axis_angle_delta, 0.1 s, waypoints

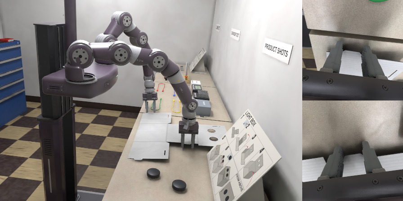R 550 -30 25, 6 1 -100, -100 -1 -6, 39. L 314 380 26, 13 -23 -96, 99 1 13, 39. Base. Camera 454 -1194 651, -9 94 -33, 99 11 7

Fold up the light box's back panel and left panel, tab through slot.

right position: -0.2 0.0 0.2; rotation: 0.07 -1.00 0.00 3.3; gripper: 3.5
left position: 0.0 0.0 -0.2; rotation: 0.01 1.00 0.00 1.9; gripper: 3.5
base: 0.0 0.0 0.0
